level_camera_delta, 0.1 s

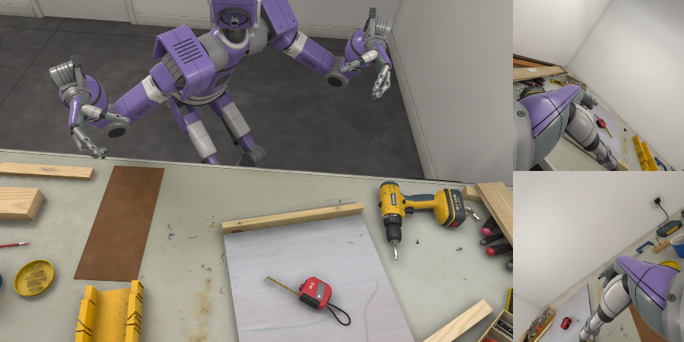R -330 645 590, 89 28 -35, -38 4 -93, 91, tips 15 -12 123, 19 105 124, 4 83 122, -13 89 122. L 312 617 805, -74 28 -61, -63 2 77, 96, tips 15 12 123, 21 -106 124, 4 -106 125, -13 -107 122. Camera 951, 3 79 61, 100 -4 0

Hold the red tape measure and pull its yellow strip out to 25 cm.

R500500500500500500480i497500500m502460457r503451448
